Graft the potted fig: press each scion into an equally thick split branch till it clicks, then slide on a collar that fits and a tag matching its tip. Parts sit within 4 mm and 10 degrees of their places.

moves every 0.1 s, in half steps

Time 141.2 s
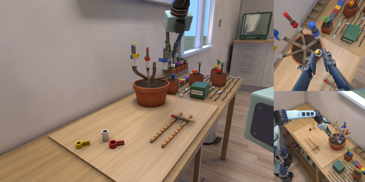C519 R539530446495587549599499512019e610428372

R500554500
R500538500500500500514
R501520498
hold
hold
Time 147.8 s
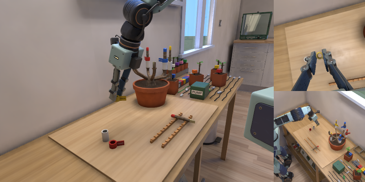C519 R483554397470592523561500579020e577445387

R569444558501520498500e567460481
R572446557500520500500e569466479
R572444557500520500500e567466475
R572442557501522498500e562468472
R570444556501522498500e557472471
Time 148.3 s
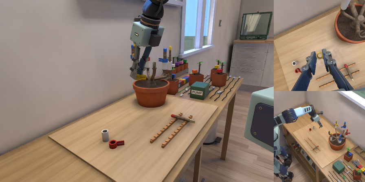C519 R501540411474592529574500568020e595434381

R571446559500520500500e554474468
R571446559498520499500e550476470
R572444557498522499500e547480471
R570444556500522500500e543482470
R572444557501522498500e540484470
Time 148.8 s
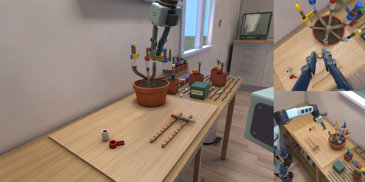C519 R522523428481592533587500550020e610428372

R572444557501520498500
R570446556500520500500
R570446556500520500500
R558454547501518498500
R542466534501514498500
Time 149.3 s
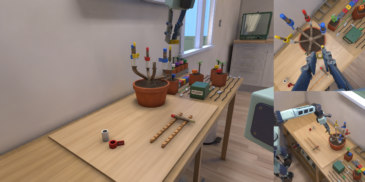C519 R539510440487593535594500535020e617426366

R521484519
R508496506
hold
hold
R494506518
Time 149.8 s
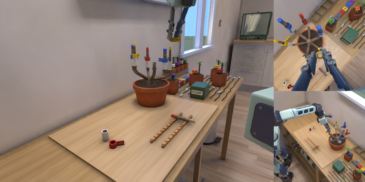C519 R541508443488592536594499533020e618425365

R490514533
R488520529
R493520515
R496522505
R502528501
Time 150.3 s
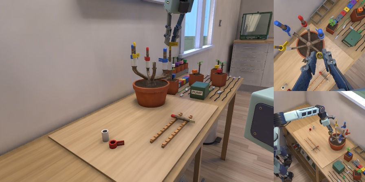C519 R539514448488593536595499533020e615429371

R500538500e503514512
R500550500
R500558500
R500556500
R500546497
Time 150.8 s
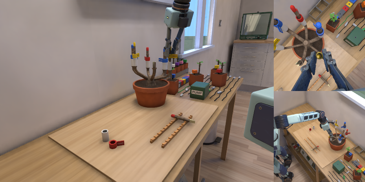C519 R539528448488592536595499533020e615433375

R498532499500500500514
R500514500
hold
hold
hold
hold
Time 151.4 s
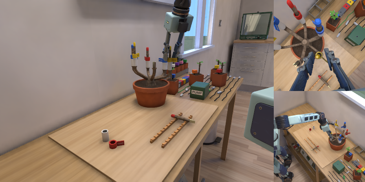C519 R539531448488592536595499533034e615434376

R503476487498498499500
R505456474495496496490
R504472458489494494500
R503506447484488491500e506506502
R503536437480484487500
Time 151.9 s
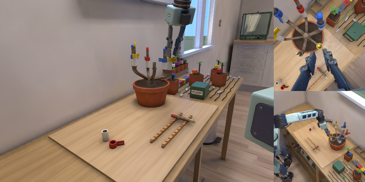C519 R540525441490595531593498536024e616432373

R502552428477482485500
R499558422473482482500
R499556419475482481500
R500554417477482480500
R501552420479480479500
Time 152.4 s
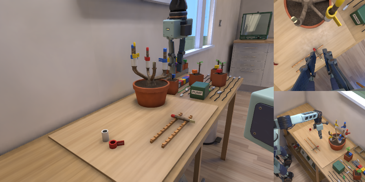C519 R540541419503600507584493554024e611437379

R503556430477482477500
R501564443477482477500e456546542
R500572460480482477500e449560547
R501578476481482475500
R502586491481482475500
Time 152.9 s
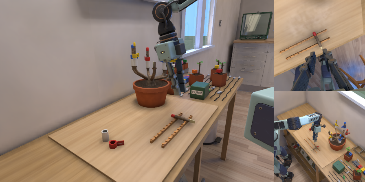C519 R541557406523597492573489568024e597450390

R502590504484484475500
R501580508489486479500
R500560507492490484500
R502530504496494492500
hold
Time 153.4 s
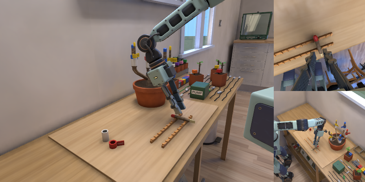C519 R541577406543589483561485578024e581467396

hold
hold
hold
hold
R500518503
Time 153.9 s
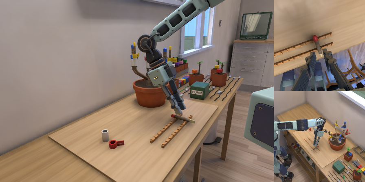C519 R541577406543589484561485578024e582466396

R501534506500500500493
R502540504e500532507
R502536504
R505528504
R503520502
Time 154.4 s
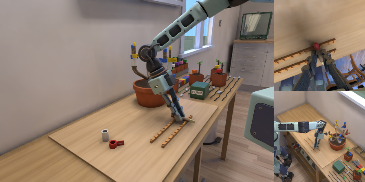C519 R542586408543589484561485578017e581473398

R502510501
R500504500
hold
R500500500500500500482
hold
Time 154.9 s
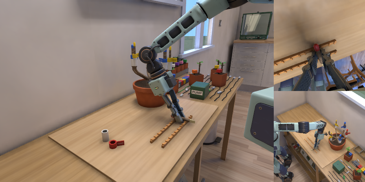C519 R542587408543589484561485578013e581474398

hold
hold
hold
hold
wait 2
R491468498502504504500
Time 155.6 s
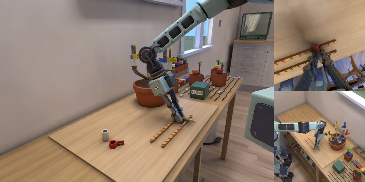C519 R542587408543589484561485578012e580474398

R482438497504508508500
R469422491509514512500
R456426489511520516500
R450428490515522517500
R449428488517524518500e523444480
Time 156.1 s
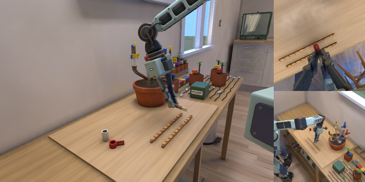C519 R534570406531594487571486569012e585458394

R453434492517526518500
R461440498517526518500
R469448504518524516500
R476454509521524516500
R483462515520524513500
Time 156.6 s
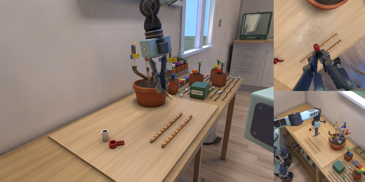C519 R523553406512599500588489546012e591444387

R493468520520524513500
R496472522522524511500
R497472523523526510500
R496472522524526508500
R496472522522524507500
